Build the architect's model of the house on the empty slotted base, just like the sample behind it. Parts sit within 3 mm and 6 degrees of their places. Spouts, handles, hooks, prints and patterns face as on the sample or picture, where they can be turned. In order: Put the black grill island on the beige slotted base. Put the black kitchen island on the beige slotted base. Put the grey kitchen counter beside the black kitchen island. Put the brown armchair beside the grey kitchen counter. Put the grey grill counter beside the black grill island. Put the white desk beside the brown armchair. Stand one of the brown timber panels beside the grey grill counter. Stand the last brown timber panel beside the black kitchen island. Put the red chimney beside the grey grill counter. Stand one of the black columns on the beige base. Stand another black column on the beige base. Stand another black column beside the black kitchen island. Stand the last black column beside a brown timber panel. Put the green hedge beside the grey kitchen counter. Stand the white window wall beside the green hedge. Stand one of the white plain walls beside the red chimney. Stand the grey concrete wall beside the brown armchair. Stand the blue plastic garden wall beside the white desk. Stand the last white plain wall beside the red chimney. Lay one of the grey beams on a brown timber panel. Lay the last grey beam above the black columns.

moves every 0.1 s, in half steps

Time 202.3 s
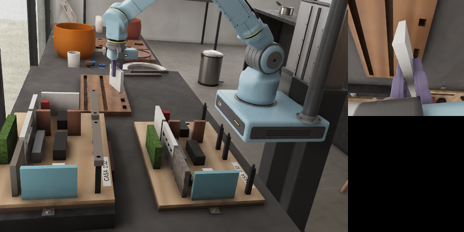C522 R459599566500600500587500549011e525499559

R555498453500464500497
R555498451500464500497
R557500451500462500497
R555500453500464500497
R555500451500464498497
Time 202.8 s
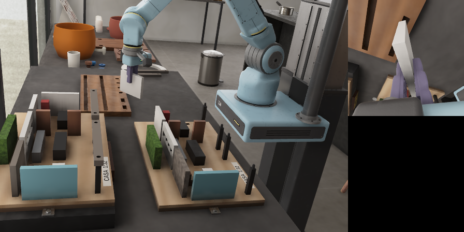C522 R476598552500600499562500578011e535492557

R555500451500464498500
R557500451500464500500
R557498451500462500497
R555498451500462500500
R555500451500464500500
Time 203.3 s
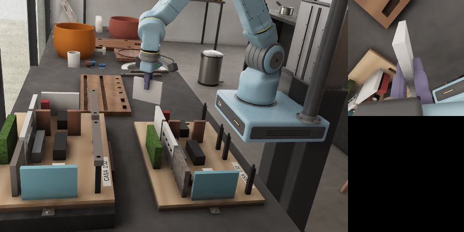C522 R491598538501600500532500595011e543487554

R555500451500464500497
R557500451500464498500
R555500451500464500497
R555502453500464500497
R555512453500466500497
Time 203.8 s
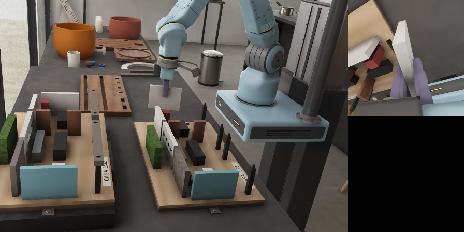C522 R506599525501600500497500600011e550484551

R546522458500470500497
R535528468500476500497
R523528481500486500497
R511518491500494498497
hold
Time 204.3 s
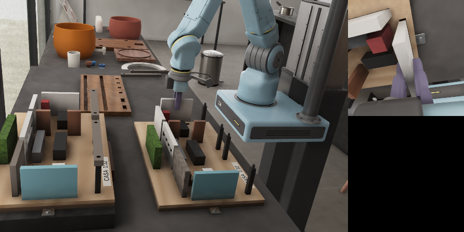C522 R515605518501600501479500598011e550486546

hold
R500500502500500502497
R500500500500500502497
R500500500500500500497
R500500500500500500497
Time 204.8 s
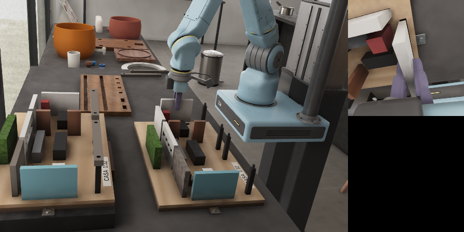C522 R515605518501600500479500598011e551486546

R500504500500500500497
R500508500
R498512500500500500497
R500512500500500500497
R500510500500500500497
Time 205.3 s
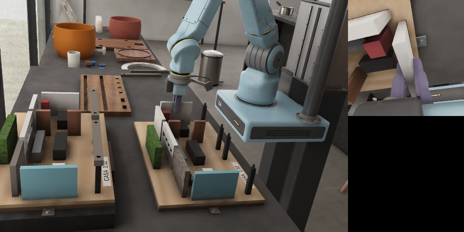C522 R514607518501600500479500598011e549487545

R500510500
R500510500
hold
R500500500500500500497
R500500500
hold
R500500500500500500519
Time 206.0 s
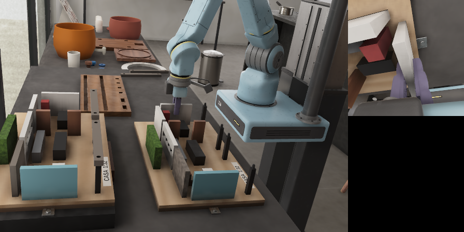C522 R514609518501600500479500598011e548488544

R500500498
R501500496
hold
R500496500
R500484500
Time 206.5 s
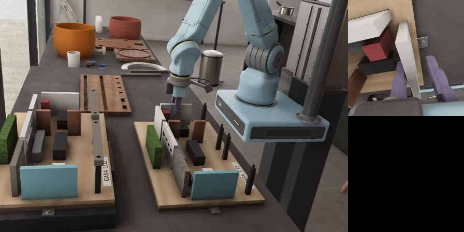C522 R515608518501600500479500598030e548488544

R500466500
R500446502
R499442510
R496458528
R493476550
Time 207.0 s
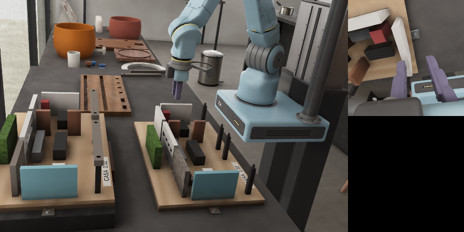C522 R514597520500600500479500598030e555482550

R488492577500498500500
R485498597
R484500605500498500500
R484500605
R484500607500498500500
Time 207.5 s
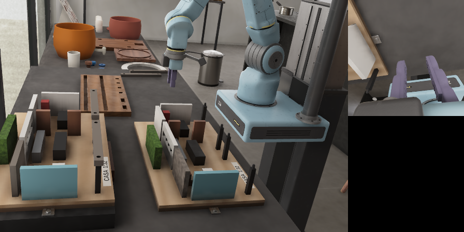C522 R510596548500600500477500597030e554478564

R486500607
R484500607500498500500
R483500609
R483500609502498500500
R484500607502498500500
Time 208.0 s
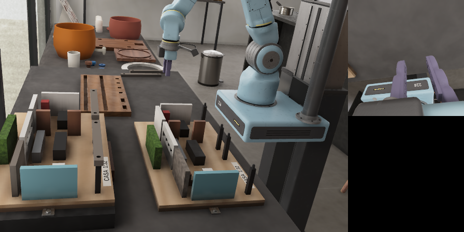C522 R505596578500600500475500597030e551477578

R484500605500498500500
R484500607500498500500
R485498609
R484500605502498500500e485510540
R484500605e482512542
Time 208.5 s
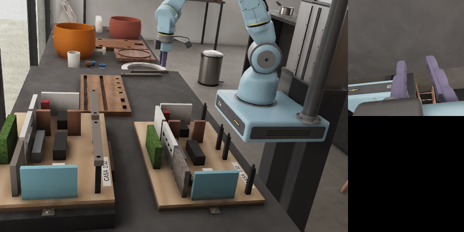C522 R501596607500600500474500596030e548479591

R484502605500498500500e483514548
R486504607500498500500
R484514605500498500500
R485532597500498500500
R488552593
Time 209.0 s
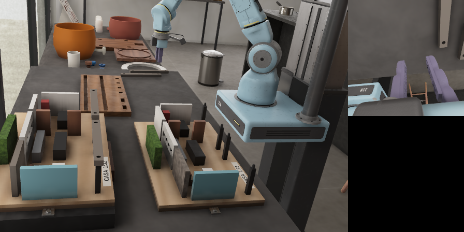C522 R496601634501600499472501596030e541485606

R487566585502498500500
R488566571
R493554554
R495534536
R498516516
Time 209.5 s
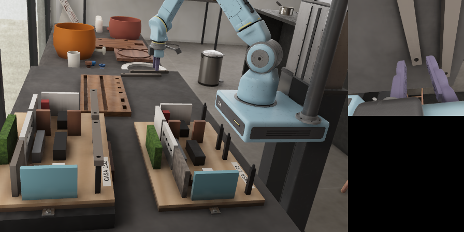C522 R494614650500600499471501596030e532497620

hold
hold
hold
R492502497
R480508495
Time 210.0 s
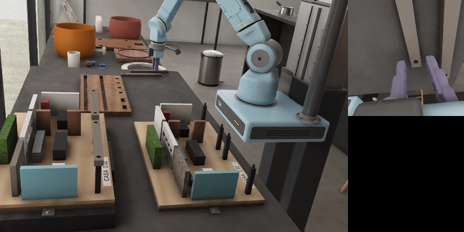C522 R493615649500600500471500596030e532498621

R465516491
R451522489
R445524487
R447524487
R461518491
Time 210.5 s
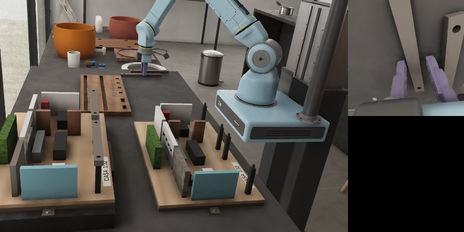C522 R480621646501600500471501596030e523505619

R476512495
hold
hold
R500500500
hold
R500500500500498500484
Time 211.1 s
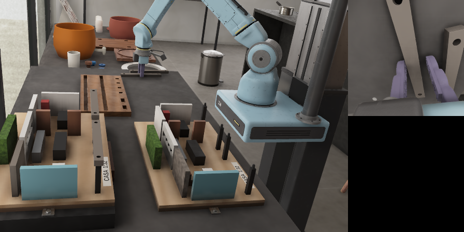C522 R478622646500600500471500596030e521507619

hold
R500500502
hold
R500498500
R503486494
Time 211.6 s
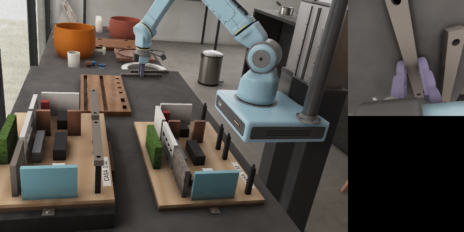C522 R478621646500600500470500596018e521507619

R506468485500496500494
R514444468500490500500
R521426450500486500500
R527418437500482500500
R531420432498480500500
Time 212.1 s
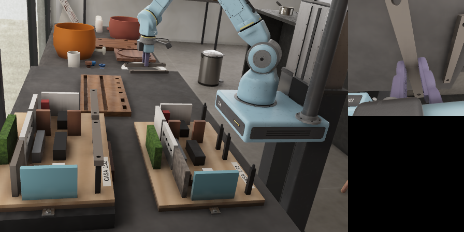C522 R482606636500600500461500592018e531494611

R534426428500478500500
R534432424500478500500
R535444416500476498500
R540458411498474498500
R541478407498472500500
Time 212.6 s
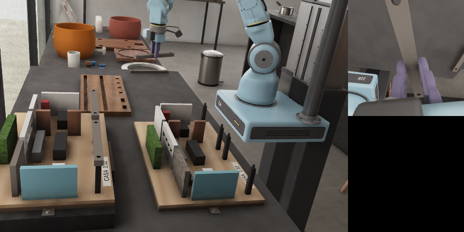C522 R494589612500600500440500580018e547480598

R543492403500470500500
R544500399500470500500
R544500399500470500500
R544500401500470500500
R544500401500472500500
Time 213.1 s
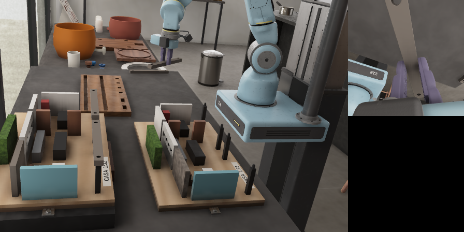C522 R506589585500600500420500559018e557475588

R544500401498472500500
R543500403498472500500
R544500401500470500500
R544500399500470498500
R544500401500472498500
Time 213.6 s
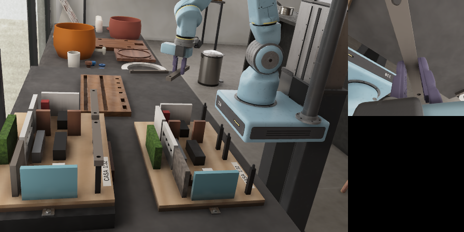C522 R517588560500600500407500538018e563473579

R544502401500472500500
R544500401498470500500
R544500401498470500500
R544500401500472500500
R544500399500472500500
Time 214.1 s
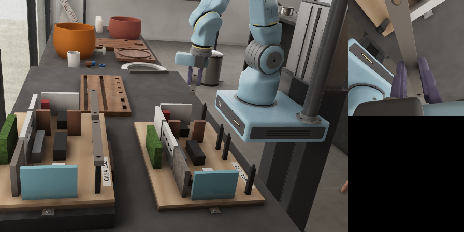C522 R530589531500600501400500508018e564474570

R546500401498470498500
R546502401498470498500
R543512405500472500500
R538522414500476500500
R526528439500482500500
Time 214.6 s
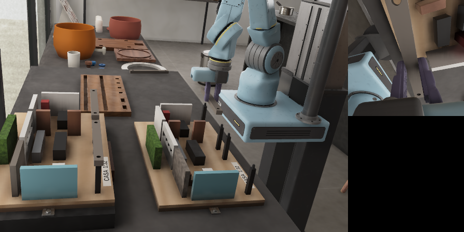C522 R542592506500600501402501483018e560478556

R517530464500488500500
R508520483
R501506494
hold
hold
hold
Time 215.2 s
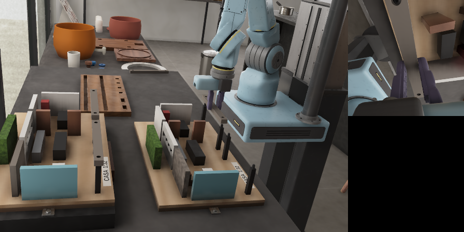C522 R543595503500600501402501479018e558481551

R502504502498500500500
R502508502498498500500
R502510502
R500512500
R500512500
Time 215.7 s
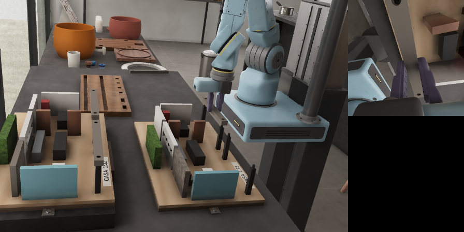C522 R543597503500600500402500478018e557481550

R500512500
R500512500
R500508500
R500504502
hold
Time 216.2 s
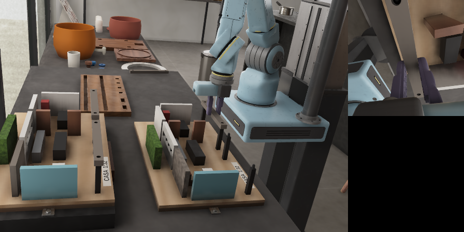C522 R543600503500600500402501478018e556482549

hold
R502500498498500500512
R504500501
hold
R500498500
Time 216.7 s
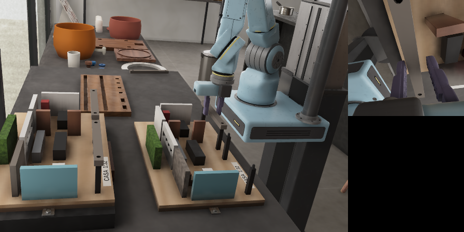C522 R544600503501600500402500478030e556482549

R500486498
R500470502
R494458515500504500500
R486456530500508500500
R476470557500516500500
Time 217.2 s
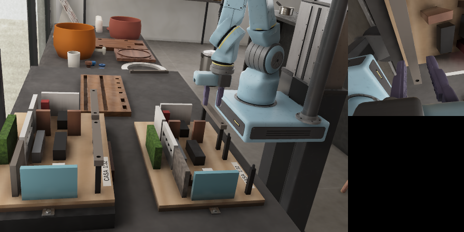C522 R543593505500600499402500480030e560478556

R467490582500522498500
R461500598500526498500
R460500604502528500500
R462500606502528500500
R464502606500528500500
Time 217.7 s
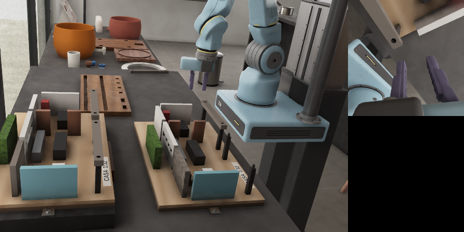C522 R534590529501600500400501503030e563474569

R464500606500528500500
R466500606502528500500
R466500606502528500500
R465500608500526500500
R470500607500526500500
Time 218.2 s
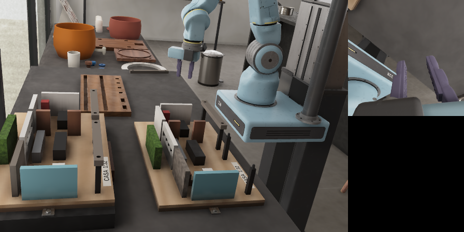C522 R523591561501600499405501531030e565472580

R470500607502528500500
R472500607502528500500
R472502607500528500500
R473502609500528500500
R475500610502528500500
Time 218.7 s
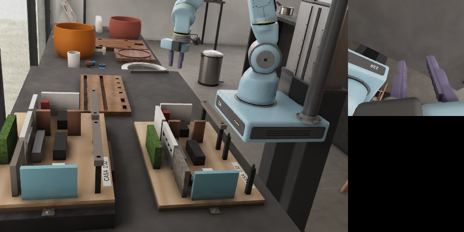C522 R515591590501600499417501555030e562473590

R477500608502528500500
R477500610500528500500
R477500612500528500500
R479500608502528500500
R481500608502528500500
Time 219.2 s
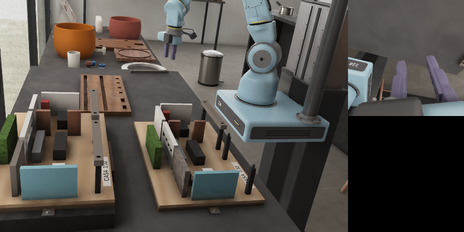C522 R509591620500600499434501575030e556477601

R483504611500528500500
R484516607500526500500
R484532603500526500500
R487552595502524500500
R490566587502522500500e446550557
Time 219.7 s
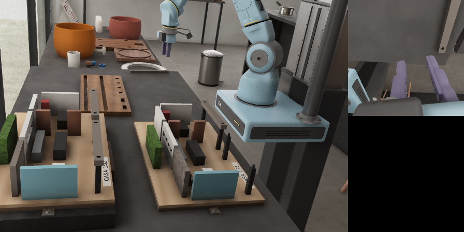C522 R504598648500600499455501589030e546485616

R491572580500520500500
R492574574500518500500
R494560560502514500500
R494542542502510500500
R498520518
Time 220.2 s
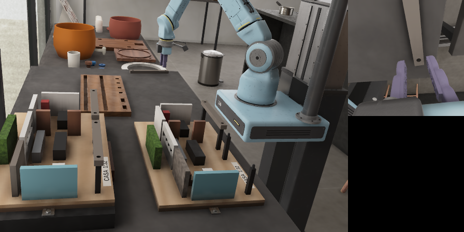C522 R502614666501600499469501595030e536499630

hold
R500500500
hold
R498500500
R487504494
